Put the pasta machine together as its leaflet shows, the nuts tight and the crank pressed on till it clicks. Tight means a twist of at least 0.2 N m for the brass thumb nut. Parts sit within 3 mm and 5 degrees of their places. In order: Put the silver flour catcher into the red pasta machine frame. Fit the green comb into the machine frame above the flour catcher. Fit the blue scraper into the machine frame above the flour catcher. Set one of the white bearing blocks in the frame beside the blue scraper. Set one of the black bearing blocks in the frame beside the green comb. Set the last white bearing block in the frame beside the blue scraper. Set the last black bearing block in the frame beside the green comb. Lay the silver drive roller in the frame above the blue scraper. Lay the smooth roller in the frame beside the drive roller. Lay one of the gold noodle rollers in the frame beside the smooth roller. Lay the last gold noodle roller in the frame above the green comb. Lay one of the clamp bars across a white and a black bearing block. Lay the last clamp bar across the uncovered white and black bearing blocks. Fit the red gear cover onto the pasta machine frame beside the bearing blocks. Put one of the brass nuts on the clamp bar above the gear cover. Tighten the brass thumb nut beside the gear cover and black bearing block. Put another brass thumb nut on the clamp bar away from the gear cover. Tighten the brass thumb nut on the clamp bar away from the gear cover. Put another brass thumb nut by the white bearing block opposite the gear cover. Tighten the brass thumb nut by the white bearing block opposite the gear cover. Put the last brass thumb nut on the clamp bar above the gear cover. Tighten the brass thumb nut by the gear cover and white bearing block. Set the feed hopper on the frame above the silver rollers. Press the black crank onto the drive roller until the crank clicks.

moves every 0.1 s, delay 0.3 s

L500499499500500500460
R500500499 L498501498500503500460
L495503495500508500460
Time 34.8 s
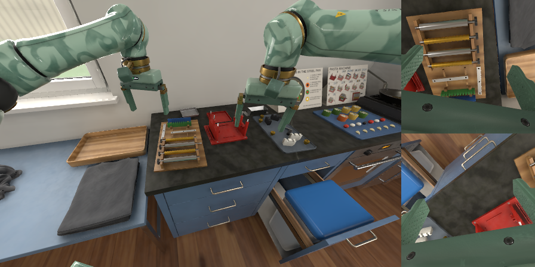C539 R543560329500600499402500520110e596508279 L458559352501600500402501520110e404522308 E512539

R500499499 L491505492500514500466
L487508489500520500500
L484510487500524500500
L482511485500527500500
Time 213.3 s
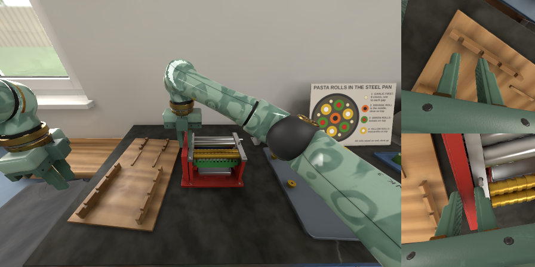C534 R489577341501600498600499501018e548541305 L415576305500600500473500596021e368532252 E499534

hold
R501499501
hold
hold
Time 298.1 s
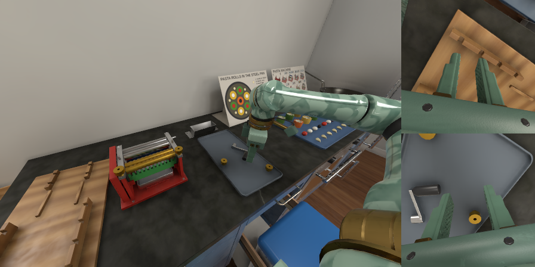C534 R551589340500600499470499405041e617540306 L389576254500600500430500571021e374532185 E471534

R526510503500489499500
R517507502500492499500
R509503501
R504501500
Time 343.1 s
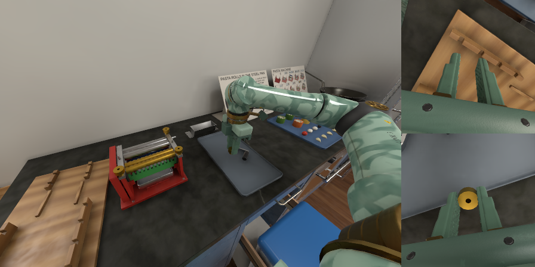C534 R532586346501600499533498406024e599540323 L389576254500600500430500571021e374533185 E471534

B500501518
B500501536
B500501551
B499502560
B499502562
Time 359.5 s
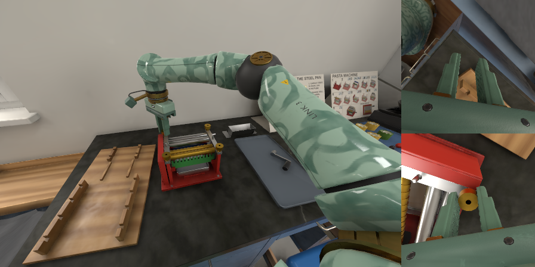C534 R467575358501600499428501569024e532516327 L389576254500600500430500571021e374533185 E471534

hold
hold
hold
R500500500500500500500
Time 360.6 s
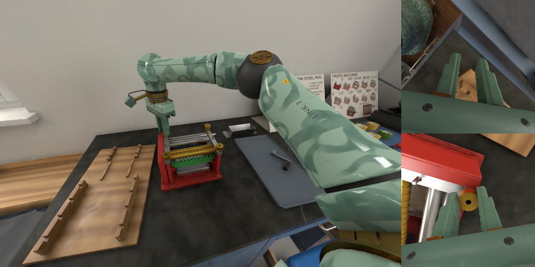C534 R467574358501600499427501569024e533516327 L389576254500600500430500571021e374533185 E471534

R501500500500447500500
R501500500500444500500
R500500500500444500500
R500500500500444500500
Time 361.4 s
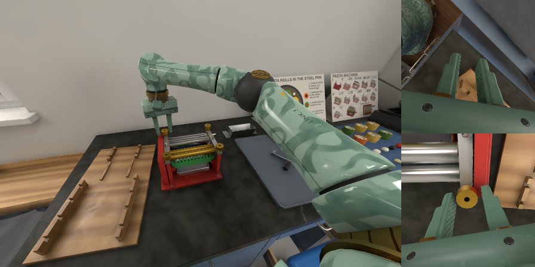C534 R467574358500600499422499438035e534527331 L389576254500600500430500571021e374533185 E471534

R500500500500444499500
R500500500500444500500
R500500499500443500500
R501500499501443500500
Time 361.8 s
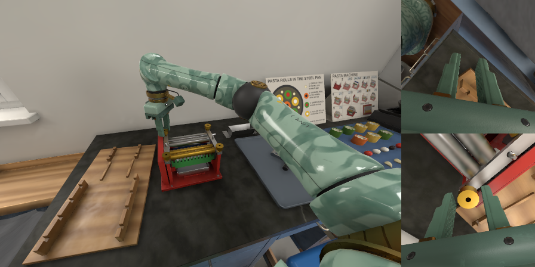C534 R467574358500600499503499400035e533532332 L389576254500600500430500571021e374532185 E471534

R501500499501443500500
R501499500500443500500
R500500499500443500500
R500500499501444500500
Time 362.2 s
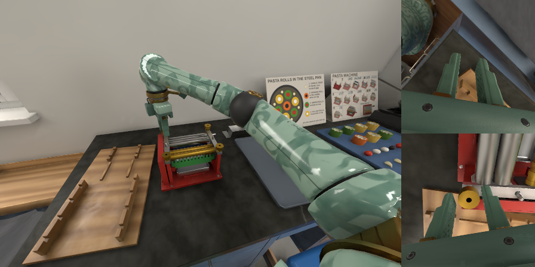C534 R468574358500600499569499427035e532538332 L389576254500600500430500571021e374532185 E471534

R500500499501444500500e498503500
R500499500500443500500e498498500
R501499500500444500500e500498500
R500500499500444500500e500500500
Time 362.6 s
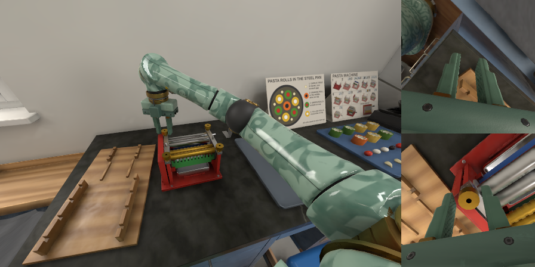C534 R467574358500600499600500502035e530542332 L389576254500600500430500571021e374533185 E471534

R501499500500444500500e501500500
R500499500500443500500e500502499
R500499500500444501500e501500500
R500500499500450501500
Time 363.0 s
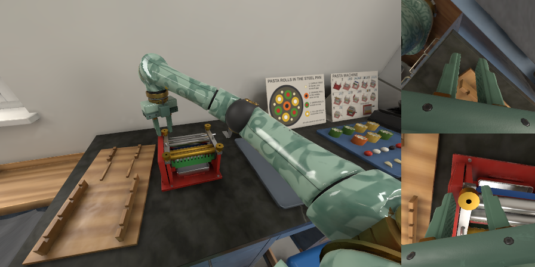C534 R468574358501600499567500575035e530542332 L389576254500600500430500571021e374532185 E471534

R501499500500462500479
R500500500500492500500
R500500499500523500500
R501499499500544500500
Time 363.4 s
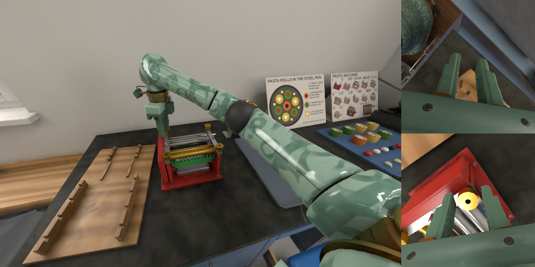C534 R467574358500600499502501600035e530543332 L389576254500600500430500571021e374532185 E471534

R501499500500553500500
R500499500500556500500
R500500500500557500500
R500499500500557500500
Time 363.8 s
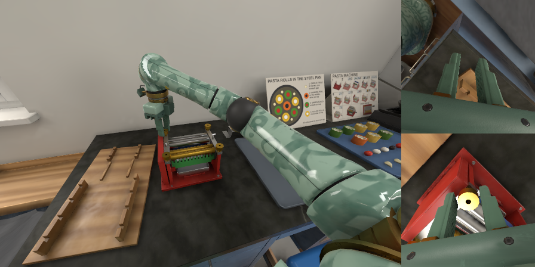C534 R467574358500600499551500586025e531540332 L389576254500600500430500571021e374532185 E471534

R500499499500556500500
R500499499500557500500
R499499499500557500500
R499499499500556500500e501483497
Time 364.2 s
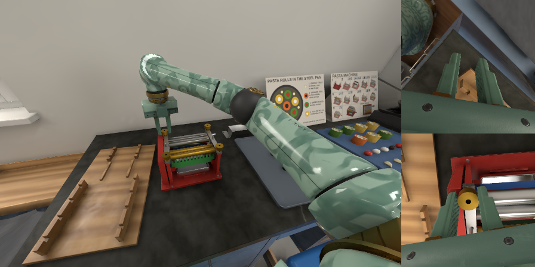C534 R468574358500600499598500521025e533534332 L389576254500600500430500571021e374533185 E471534

R499499499500556500500
R499499500500557500500
R498499500500557500500
R498499500500556501500
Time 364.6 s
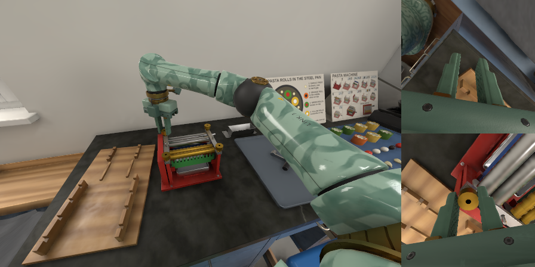C534 R468574358501600500581499442025e534527331 L389575254500600500430500571021e374532185 E471534

R498499500500557501500e499484495 Le500500499
R498499500500556501500
R498499501500557500500
R498499501500557500500
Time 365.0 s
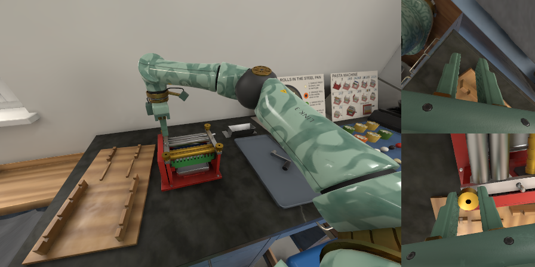C534 R468575358501600499512499401025e534521330 L389575254500600500430500571021e374533185 E471534

R498499501500557501500e500495498
R498499501501556501500e501501501
R498499502501557501500e500502501
R498499502500557501500e499502501
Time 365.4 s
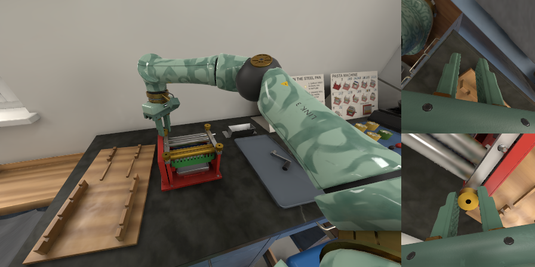C534 R468575358501600499435500424025e533517328 L389576254500600500430500571021e374533185 E471534

R498499502500557501500e500500500
R498499502501557501500e499499500
R499499502501556500500e501501500
R499499502501549500500
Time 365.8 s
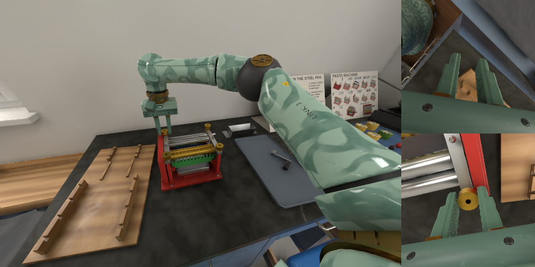C534 R468575358501600498400501497025e533518328 L389576254500600500430500571021e374533185 E471534

R499499502501541500500
R499499502501525500500
hold
hold
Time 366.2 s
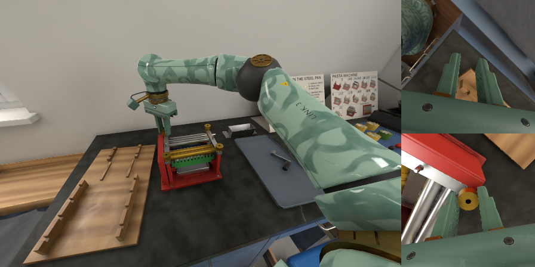C534 R467575358501600499423501563025e532517328 L389576254500600500430500571021e374533185 E471534

hold
R500500500500500500500
hold
hold
hold
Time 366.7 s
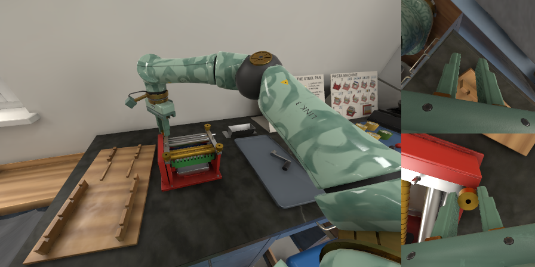C534 R468575358501600499429501570025e532516327 L389576254500600500430500571021e374533185 E471534

R500500500500500500500
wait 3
R500499501500483501515
R500499501500465501509
R500499502501452500500
R500500500501447500500
R500500499500445500500
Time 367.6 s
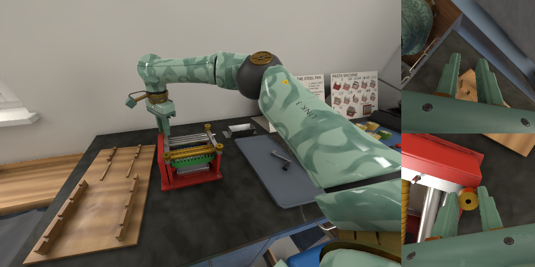C534 R468575358500600499419501558038e533518328 L389576254500600500430500571021e374533185 E471534

R500500499500443500500
R500500500500443499500
R500500500500443499500
R500500499500443500500
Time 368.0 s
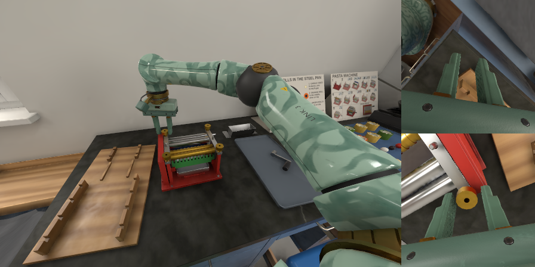C534 R467575358500600499401500485034e534524330 L389576254500600500430500571021e374533185 E471534

R501500499500443500500
R501500499500443500500
R500500500501443500500
R500499499501443500500
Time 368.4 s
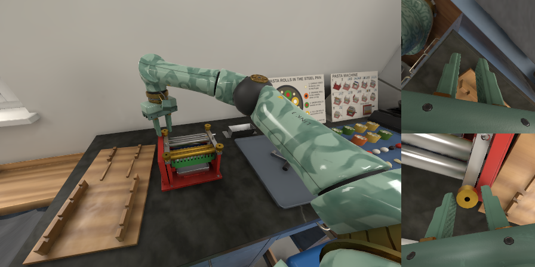C534 R467575358500600499444499417034e534530332 L389576254500600500430500571021e374533185 E471534

R500499499500444500500
R501500499500443500500
R501501500500444500500
R500500500501443500500
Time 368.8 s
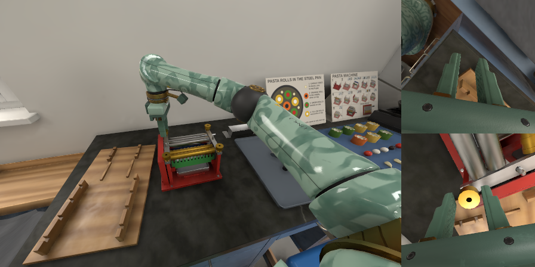C534 R467575358500600499524499403034e533536332 L389576254500600500430500571021e374533185 E471534

R500499499501443500500
R500500499500443500500
R501500500500444500500e497504500
R500500500500443500500e499498500
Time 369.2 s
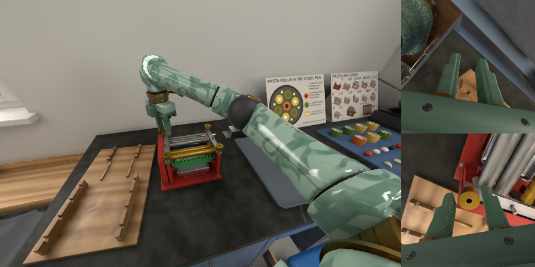C534 R467575358500600499592500462034e531541332 L389576254500600500430500571021e374533185 E471534

R501499500501444500500e501499500
R500499499501444500500e500501500
R501499499500444500500e500501500
R500500500500443500500e500500500
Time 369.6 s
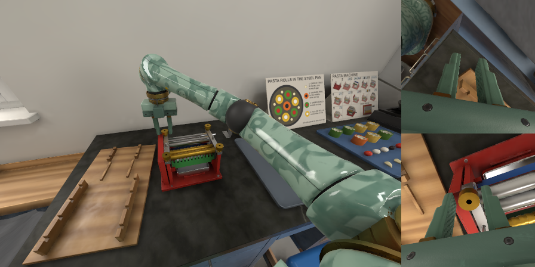C535 R467575358501600499595500533034e530542332 L389576254500600500430500571021e374533185 E471534

R500499500500444501500e500500500
R501499499500450500500e501500500
R501499499500462500479
R500500500500492500500
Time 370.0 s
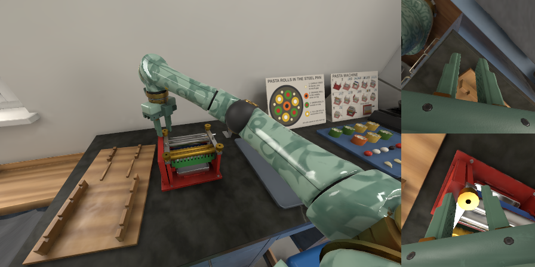C534 R467575358500600499531500595034e530543332 L389576254500600500430500571021e374533185 E471534

R500500500500523500500
R500500500500544500500
R500500500500553500500
R500500500500557500500
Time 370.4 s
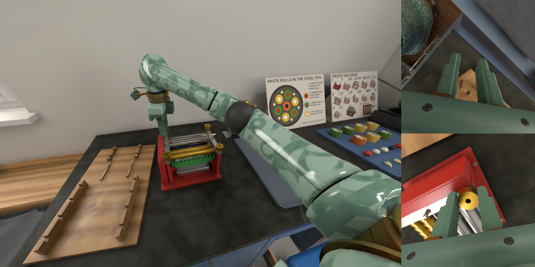C534 R467575358501600499508501600025e530542332 L389576254500600500430500571021e374533185 E471534

R500500500500557500500
R500500500500557500500
R500500500500557500500
R500500500500557500500
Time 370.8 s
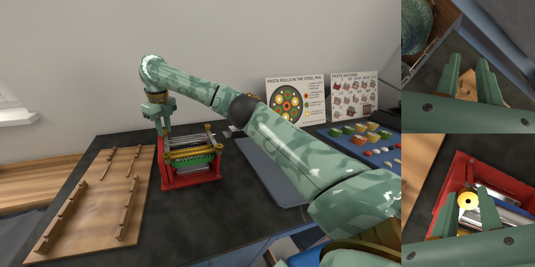C534 R467575358501600499575500566025e532536332 L389576254500600500430500571021e374533185 E471534

R499500500500556500500
R499500500500557500500
R499499500500557500500
R499499500500556501500e502484497
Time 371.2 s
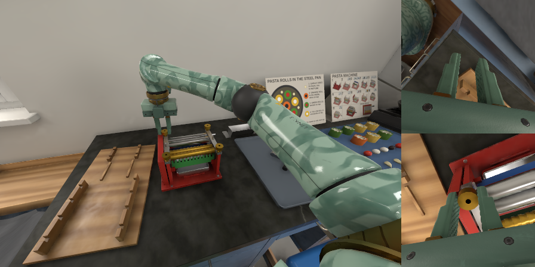C534 R468575358501600499599499490025e533531332 L389576254500600500430500571021e374533185 E471534

R498499500500557501500
R498499500500557500500
R498499500500557500500
R498499500500557500500
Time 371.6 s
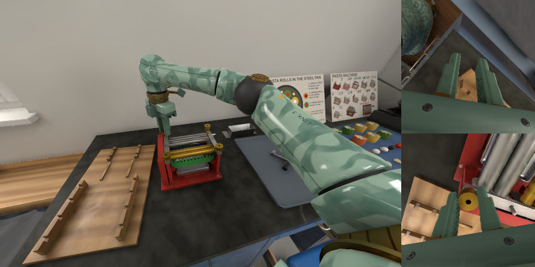C534 R468575358501600499560499420024e534524331 L389576254500600500430500571021e374533185 E471534

R498499501500557501500e497484494
R498499501500556501500e498489496
R498499501500557500500e497496498
R498499502500557500500e499500499
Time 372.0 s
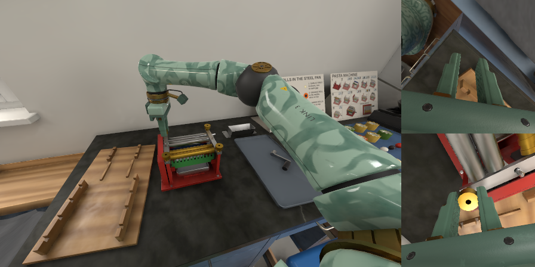C534 R468575358501600499481499402024e533519329 L389576254500600500430500571021e374533185 E471534

R498499502501557500500e498501500
R498499502501557501500e501501501
R498499502501557501500e500501501
R498499502501557501500e501500500
